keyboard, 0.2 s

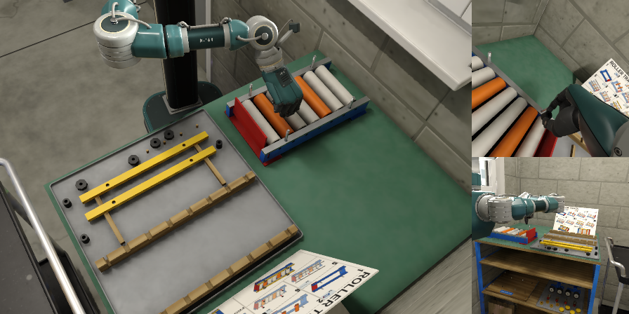R 175 868 671, 0 100 0, 66 0 -75, 3, tips 16 34 124, 15 61 125, 7 45 63, -10 42 57, -22 42 51. Base. Camera 1013, 5 86 51, 100 -5 0

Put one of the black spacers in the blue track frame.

> d43 w17 q6 x3 ring 0 2 -1
